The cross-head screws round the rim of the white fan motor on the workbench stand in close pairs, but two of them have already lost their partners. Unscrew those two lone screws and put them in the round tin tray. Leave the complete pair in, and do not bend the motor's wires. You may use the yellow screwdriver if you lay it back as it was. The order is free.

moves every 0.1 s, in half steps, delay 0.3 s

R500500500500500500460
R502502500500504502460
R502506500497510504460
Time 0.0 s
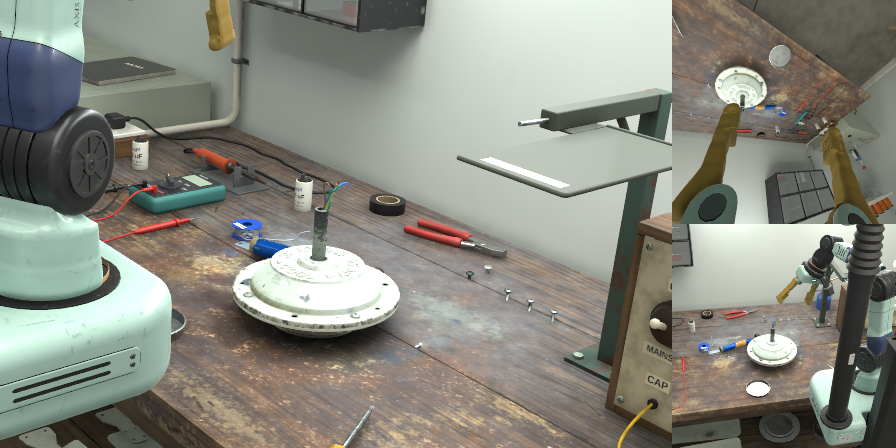C521 R465551517492590543418469549100e450510446

R506512501496520509500
R507520503493532513500
R511526506493544517460
R513530507490552518460
R515532507490556520464
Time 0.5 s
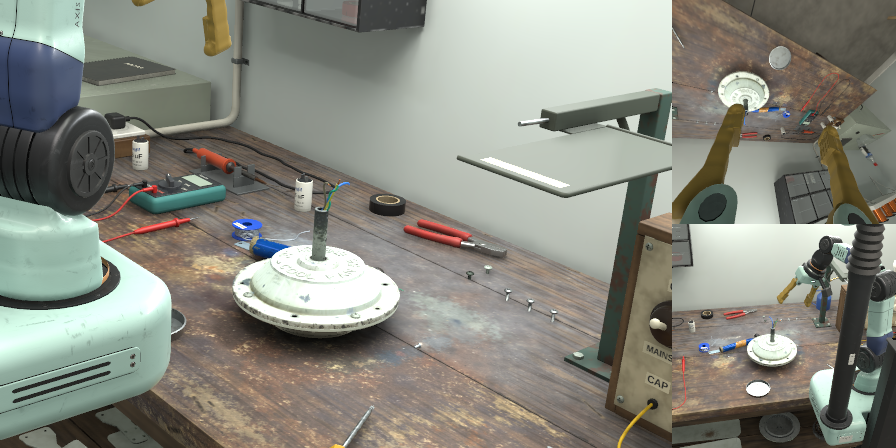C521 R466553518493591541428466561068e451510447

R515534509490558520500
R515534509490558520500
R517534509490560518500
R517534509491560517500
R516536511491560517500
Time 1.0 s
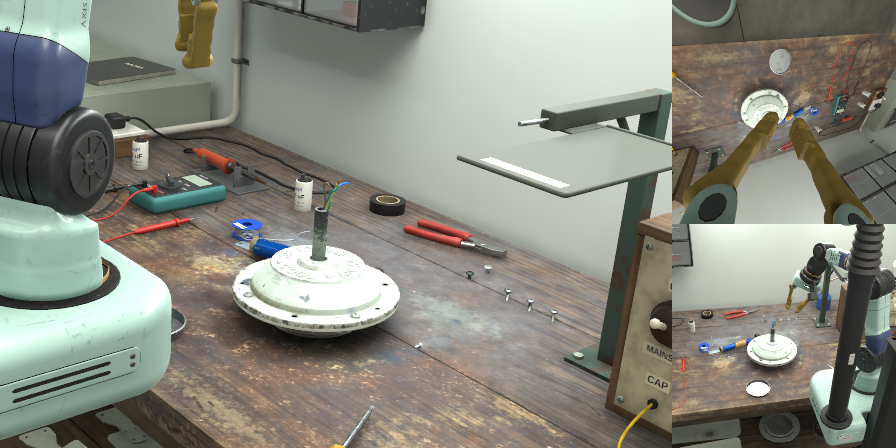C521 R469562520495593536474464590016e453511452

R518536512491560517500
R518536512493560517500
R520536512493562515500
R520536514491562515500
R520538514491562513500
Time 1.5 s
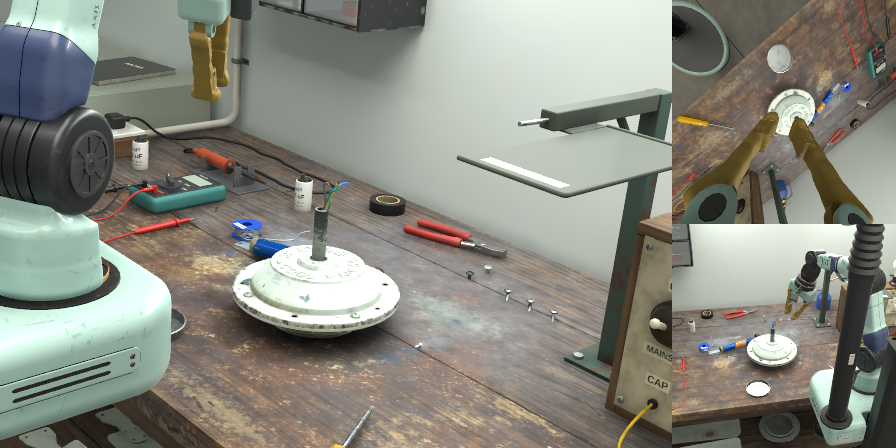C521 R474572523498596529530473591016e455513458

R522540514493562513500
R522540514494562511500
R524540515494562511500
R524542515494562511500
R524544515496562509500
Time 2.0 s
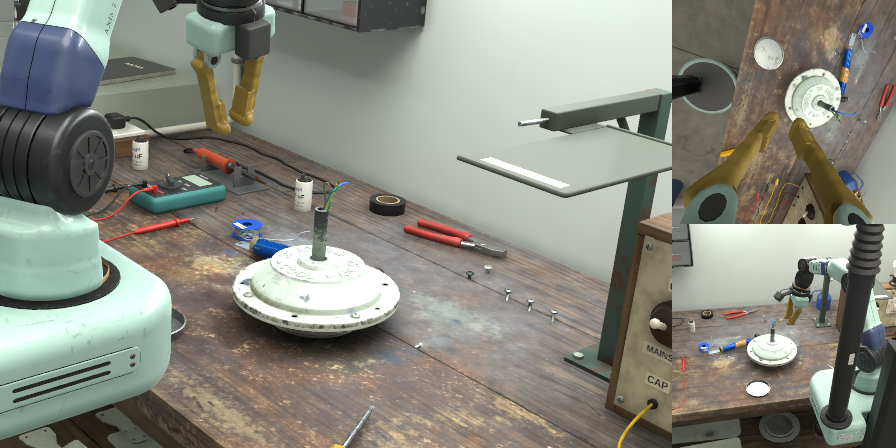C521 R479582527501597522577485562016e459517467

R524546515497562507500
R526548515495562507500
R526550515495562507500
R526552513495562507500
R522548510497558506500
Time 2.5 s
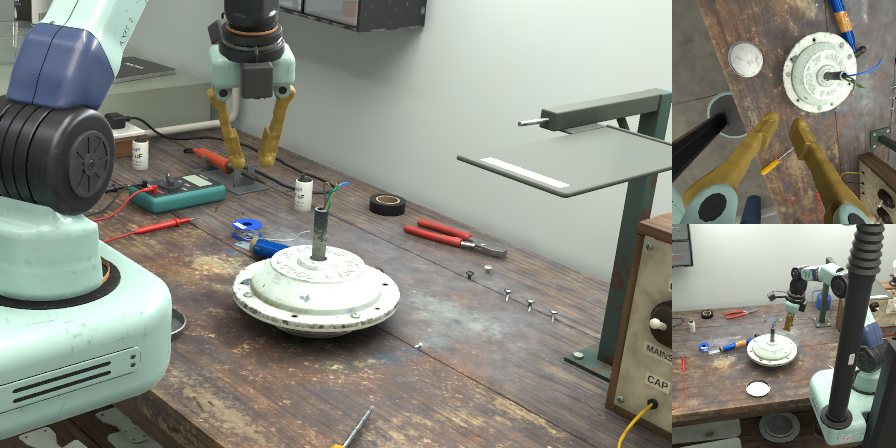C521 R486594531503599516599495511016e464524476

R518544510497550504500
R515534507498538502500
R511524504500526502500
R508512502500516502500
hold
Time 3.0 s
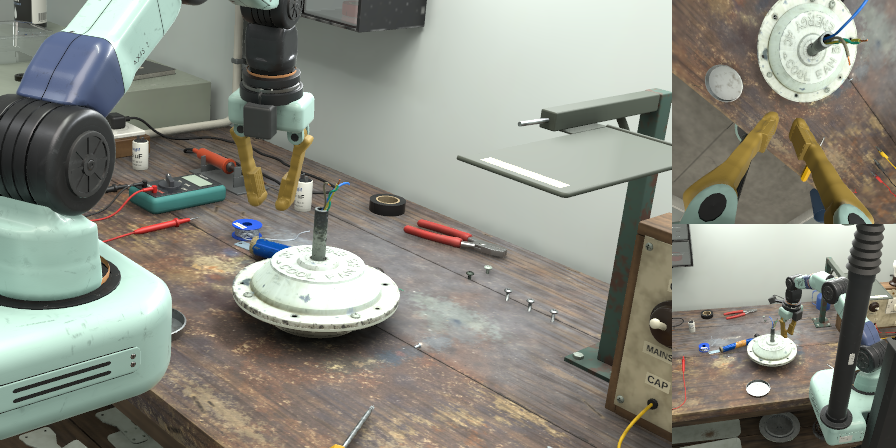C521 R491606534504599510593500464016e468533484

R500500500
hold
hold
R500502500
R500510500e500510500
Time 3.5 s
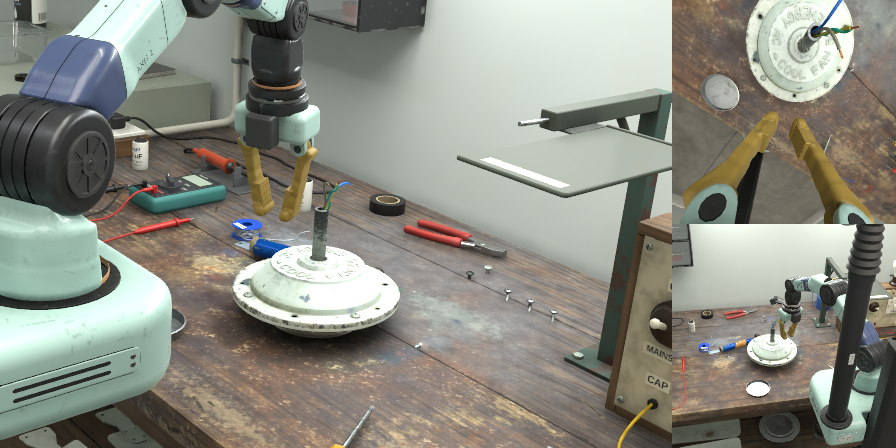C521 R492608534504599509590500457016e469535484

R500526498e498526498
R500542498e500540500
R500552500e500546500
R500552500e500546502
R500548500e500544500
R500536500e498540498
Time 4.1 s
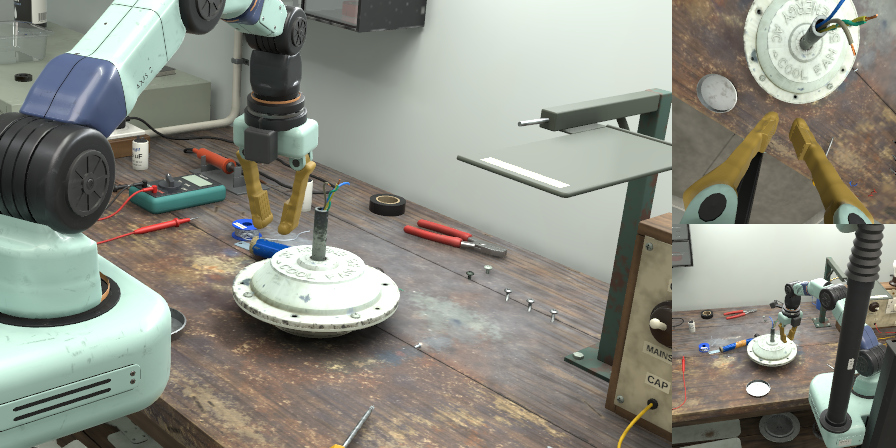C521 R492615534504600509590500457016e469542484

R500520500e498530498
hold
hold
hold
hold
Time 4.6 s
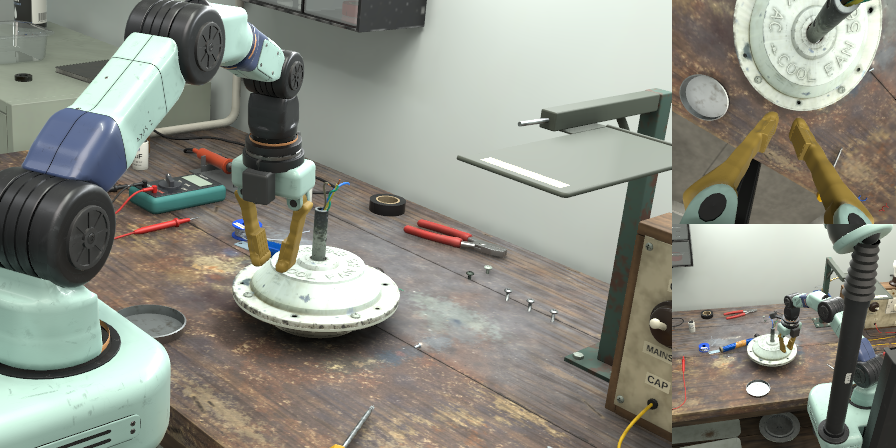C521 R492624534504599509590500457016e468551484

R502502500500500498529
R504500501505500497500
R506498503511502496500
R511496506520502492500
R514494511527502487500
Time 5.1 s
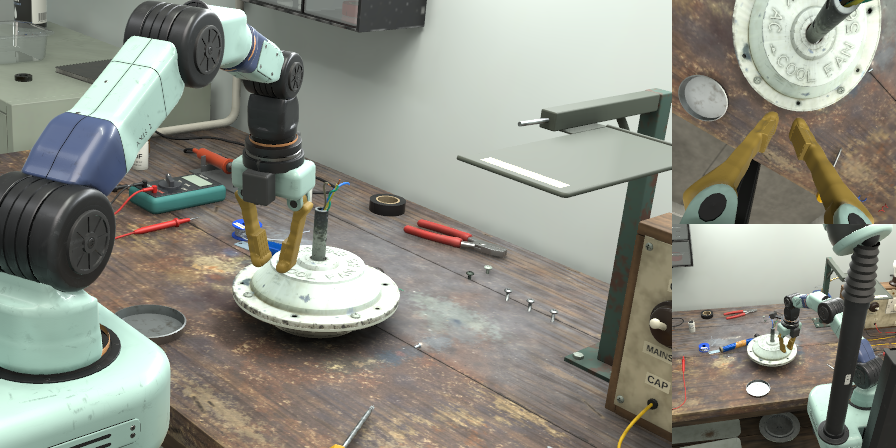C521 R492624534505599510590500457016e468550484

R514490513530502483500
R513490515532502484500
R511490516534500484500
R511490518534500484500
R509490518534500482500
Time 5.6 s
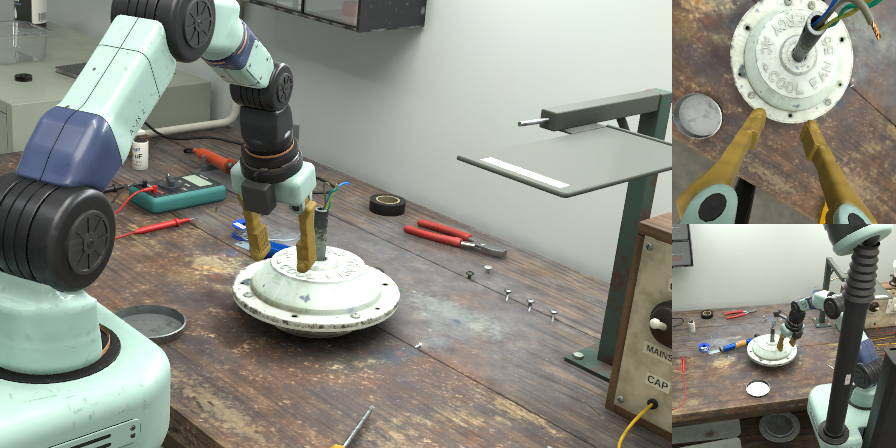C521 R495622537516593533590500456045e466542478

R509490518534500482500
R507488518534500484500
R509488516534500484500
R509488516534500482500
R509490518534500482491
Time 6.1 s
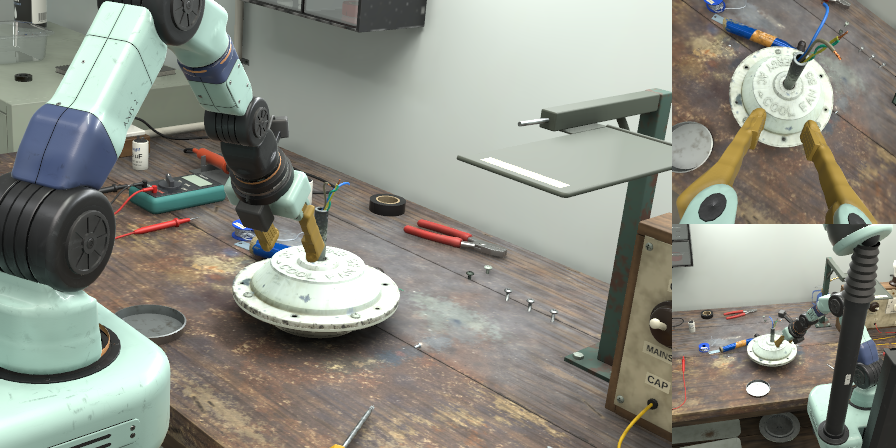C521 R498620541529576559590500456045e465539475

R510492520532500484500
R513498525527500487500
R518508534518500491500
R520518543511500496500
R522524545504500499489
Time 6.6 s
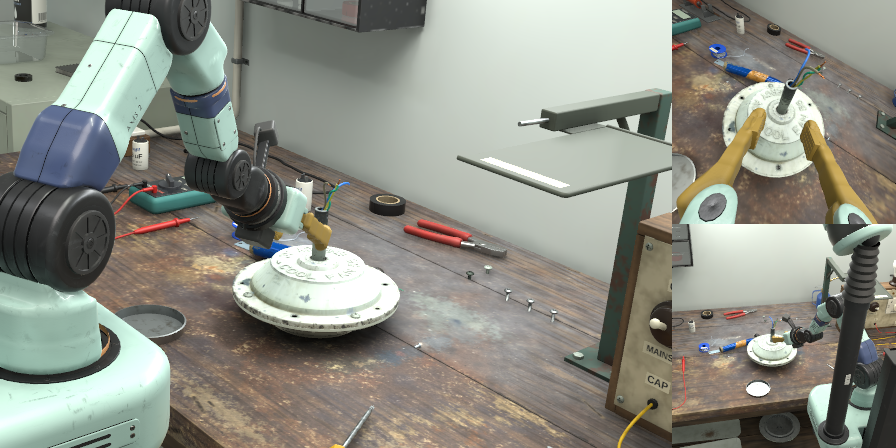C521 R500618547538551577590500456045e467543479

R522524543
R519520536
R515516529
R510512520
R508508514
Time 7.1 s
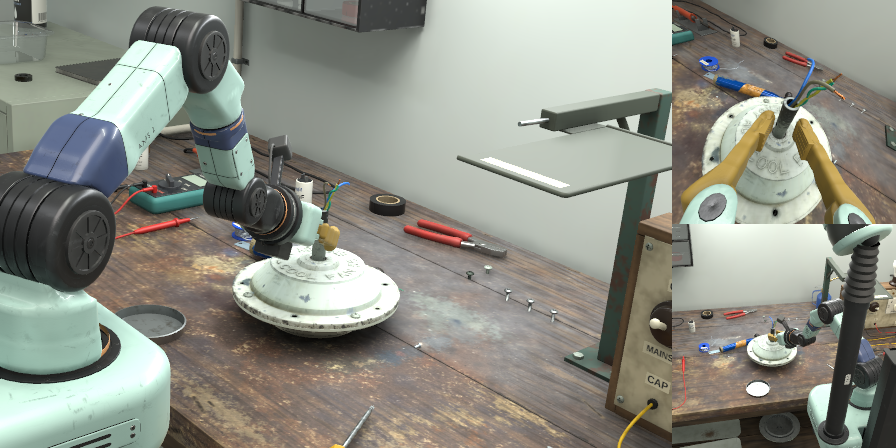C521 R506623558539547579590500456025e470553486

hold
hold
hold
R500502500
R500506500
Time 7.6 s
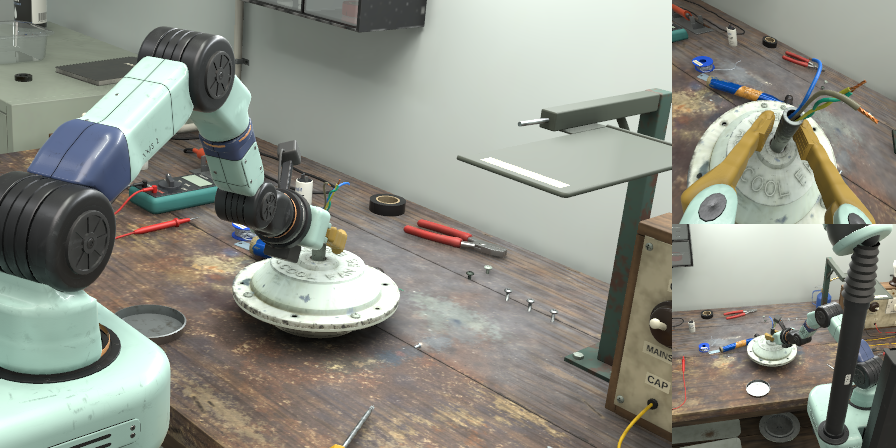C521 R507625561539547579590500456025e471556487

R500508500
R500510500
R500510500
R500510500
R500508498
R500510498
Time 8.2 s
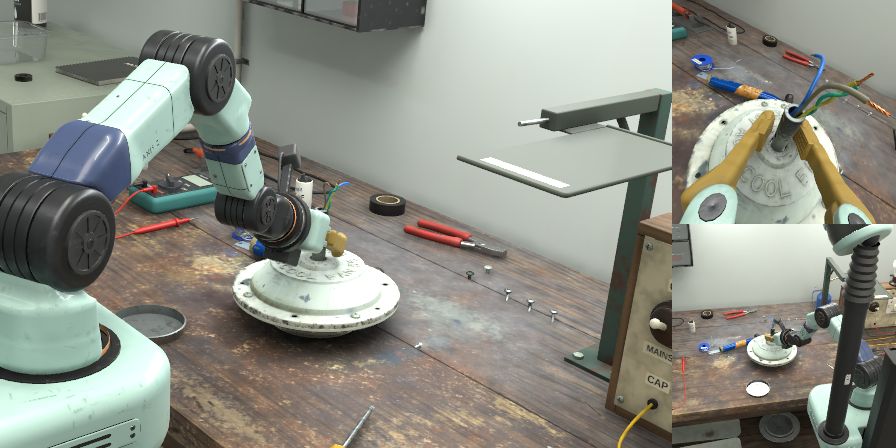C521 R507627561539547579590500456025e471558488

R500500500
hold
hold
hold
hold
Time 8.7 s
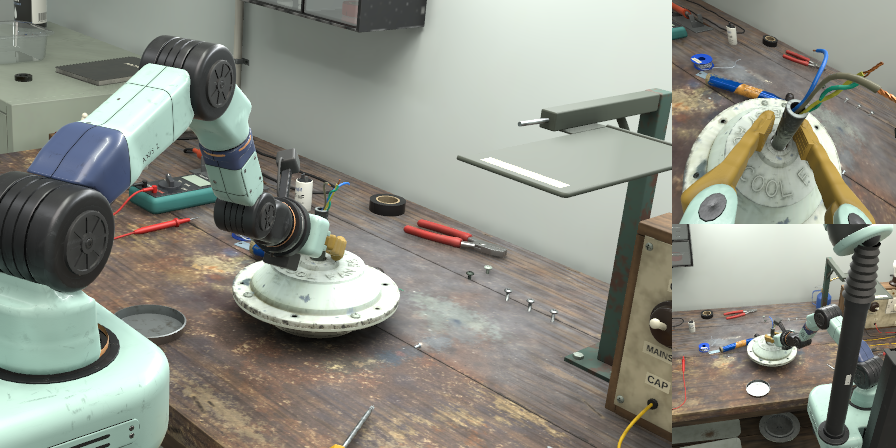C521 R507628561539547579590500456025e471558488

hold
R500500498500500500490
R500500498500500500490
R500500500500500500475
hold
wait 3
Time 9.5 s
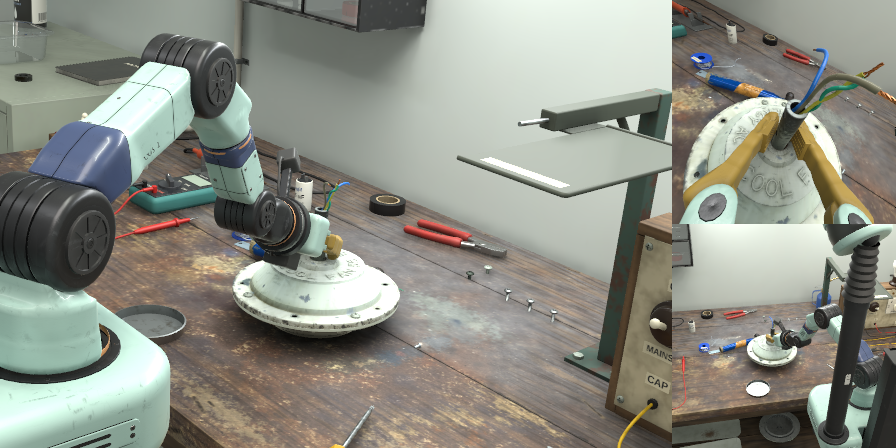C521 R507628561539547579590500456015e471558488

hold
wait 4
R498500491
R496500487
R492500480
R489500473
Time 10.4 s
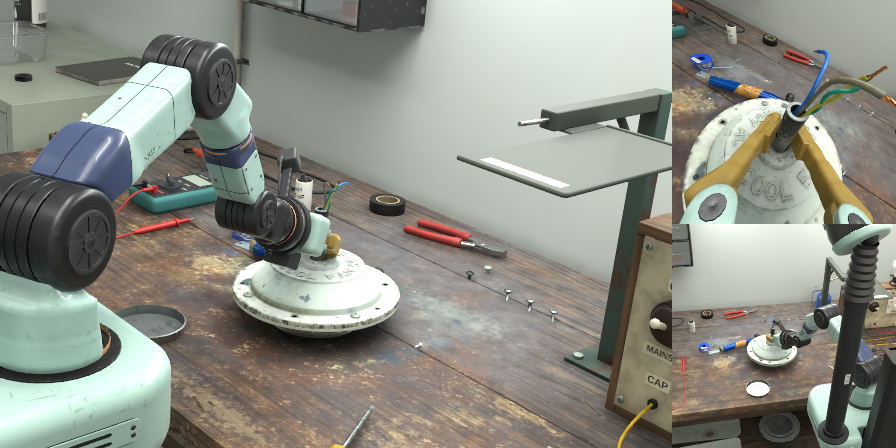C521 R507628561539547579590500456010e471558488

R483500464
R480502457
R481502460
R486500469
R492500480
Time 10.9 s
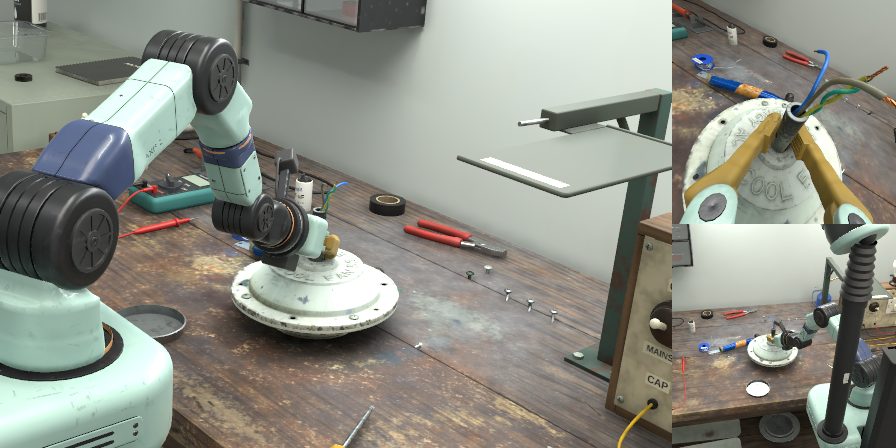C521 R506628559539546579590500456010e471556487

R493500484
hold
R493500484500500500521
hold
R494500487498500502500
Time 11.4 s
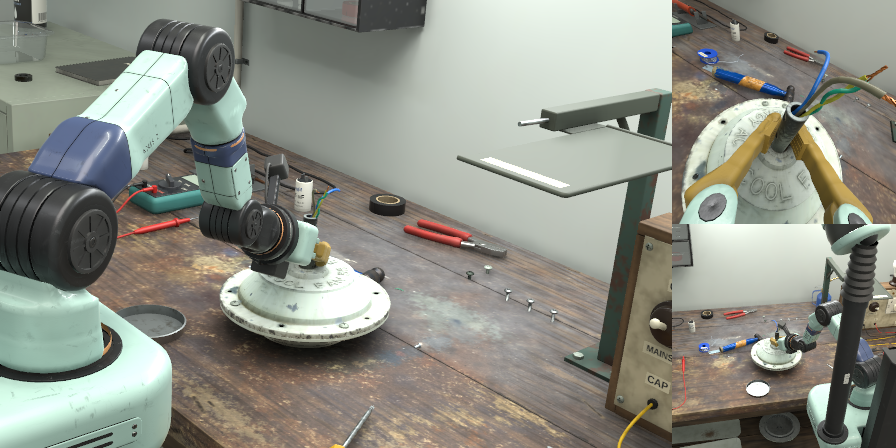C521 R504628554539546579590500456010e470554486

hold
hold
hold
R502502502
hold
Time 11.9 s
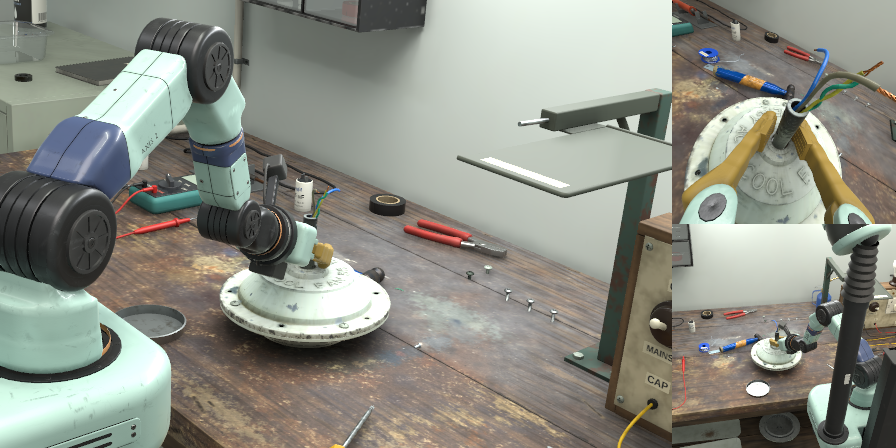C521 R503627552539547579590500456031e470554486

hold
hold
R496496491498500502509
R491490482495500503500
R485480471491500504500
R481476462484500507486
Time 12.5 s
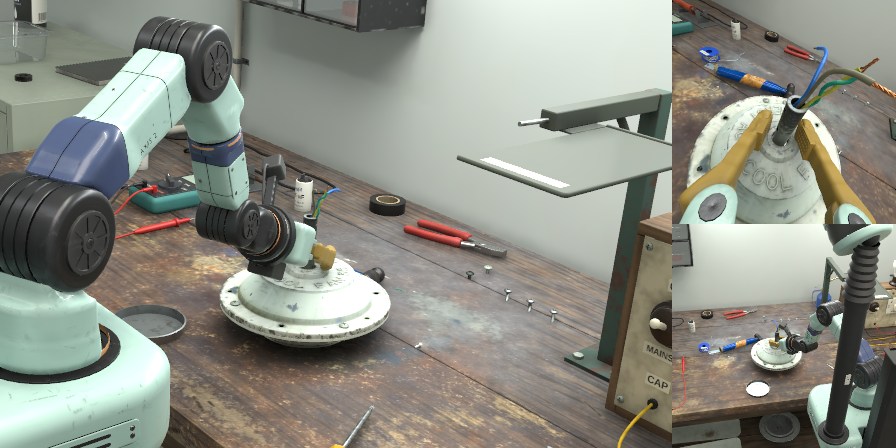C521 R503628552539547579590500456031e470553486

R480478457480500510500
R481486460475500512500
R484494466471500515500
R485502471466500516500
R487504473464500517500
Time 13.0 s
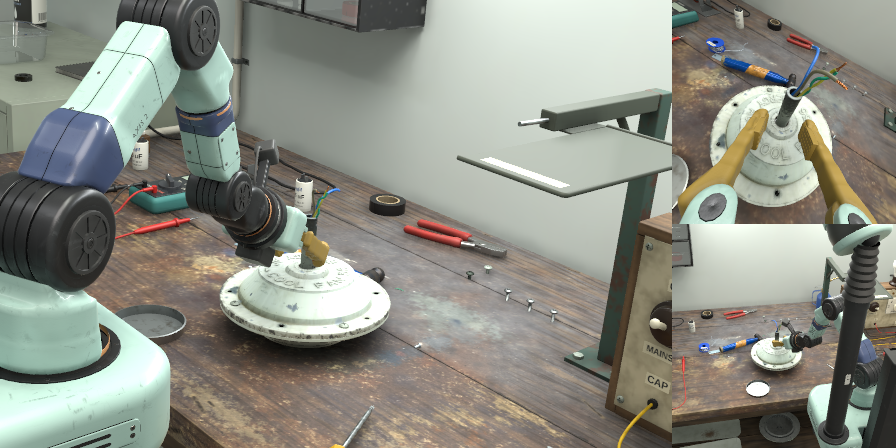C521 R499623543536559572590500456040e466542478

R487504473464500517500
R487504473464500517500
R487504473464500517500
R487502473464500517500
R485502471466500518500
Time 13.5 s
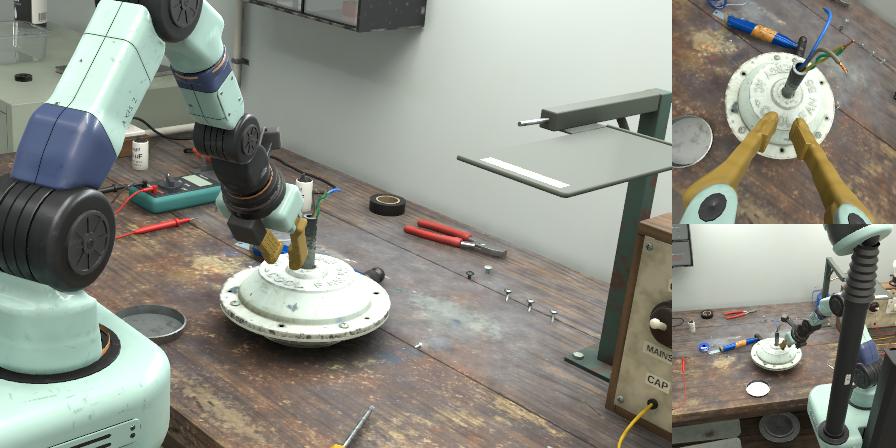C521 R495623536525582551590500456017e464538474

R485504471466500518500
R487504471466500518500
R487504473466500518500
R488502475468500516500
R490502480475500512500
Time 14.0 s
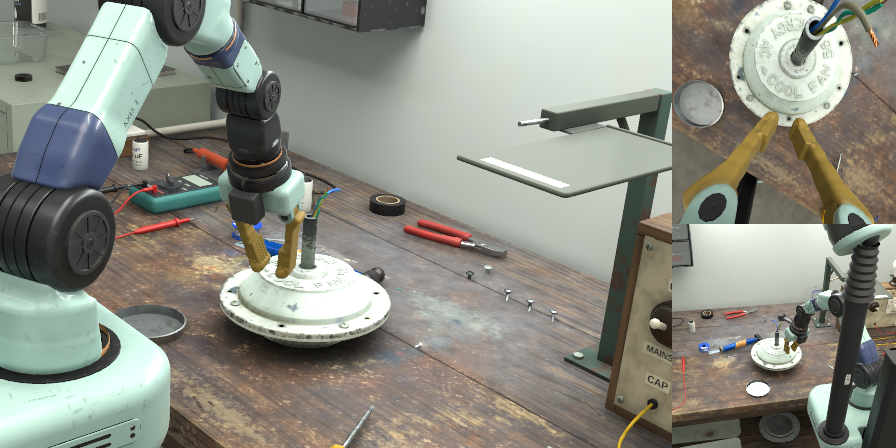C521 R491623528511597522590500456017e466541477

R493500484484500507500
R496500491491500504500
hold
hold
R492502498500508500500
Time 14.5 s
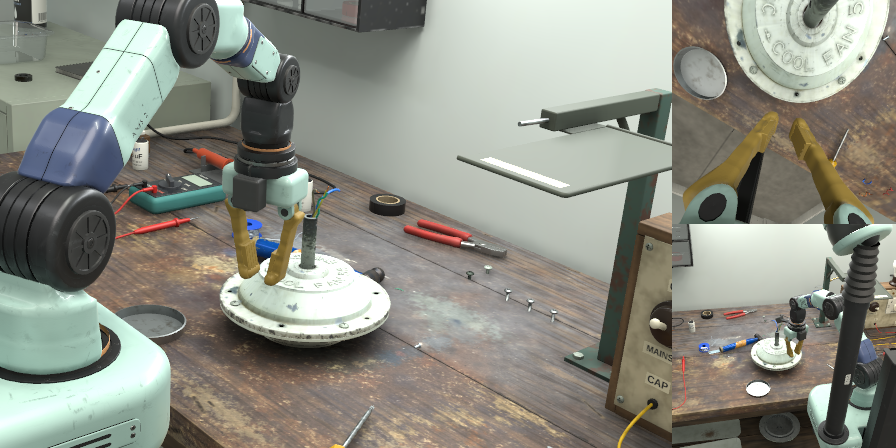C521 R489624523500600501590500456017e468546481

R481502494500516500500
R470504496500528500500
R463504503500540500500
R458506518500550500500
R457508534500556500500
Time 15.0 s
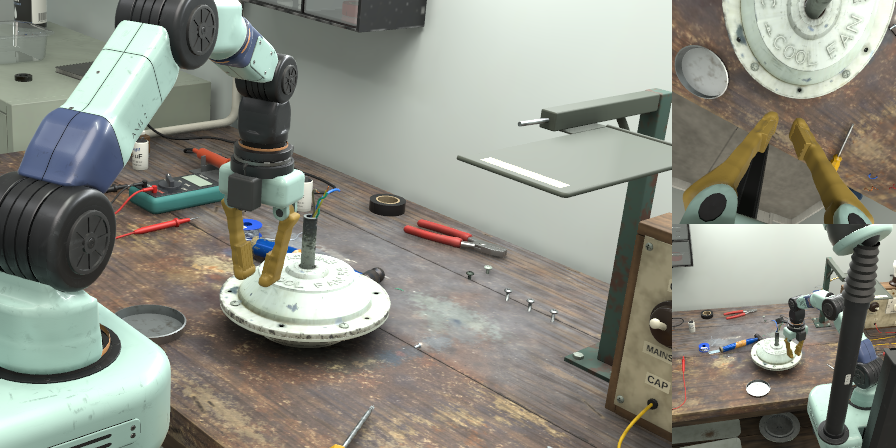C521 R486624523500600500586500449017e466544480

R465508544502554500500
R474508548502546502500
R486506542502534502500
R492504531502522500500
R497502518502512500500
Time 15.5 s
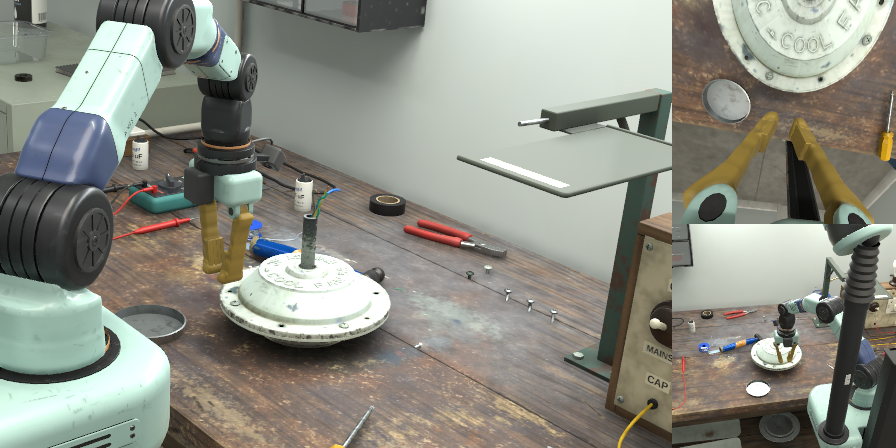C521 R476626530501600500555500416017e462549486

hold
hold
hold
R505512505
R511526508
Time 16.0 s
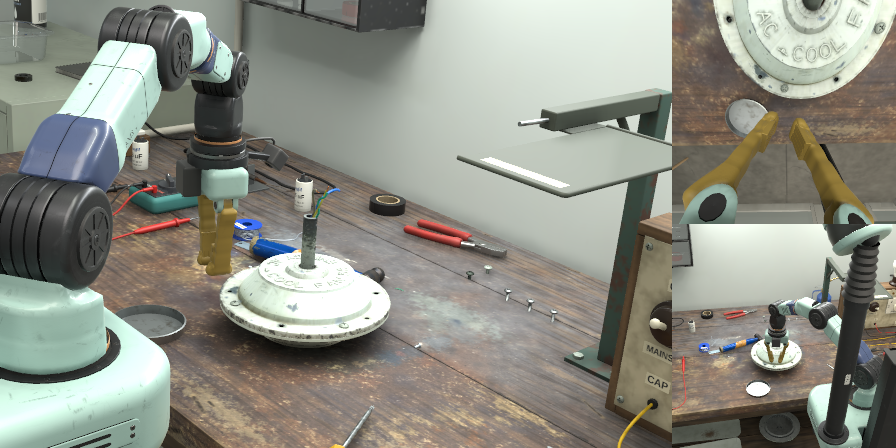C521 R474627536500600500542500409017e461553488

R514542513
R515548515500498500500
R514540511
R509524506
R504510503
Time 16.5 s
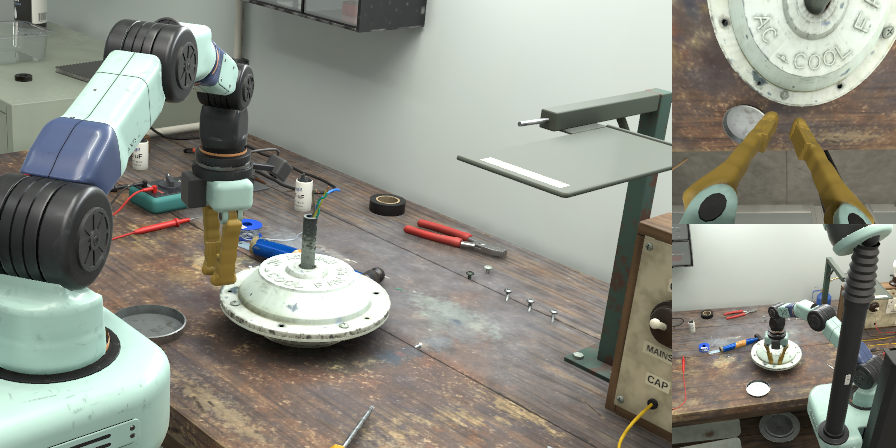C521 R476633538500600500542500409017e463560492

hold
hold
hold
R500502500
R500506500
